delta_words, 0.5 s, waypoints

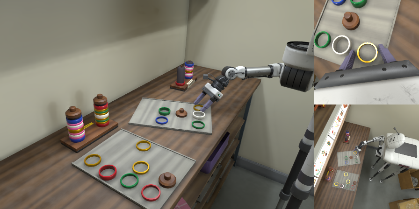R 235 564 1049, -62 76 -18, -28 0 96, 69. Base. Camera 588, 1 47 88, 100 -3 0

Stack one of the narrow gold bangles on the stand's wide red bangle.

R up 11 tipaway 0 close 16 B500500500
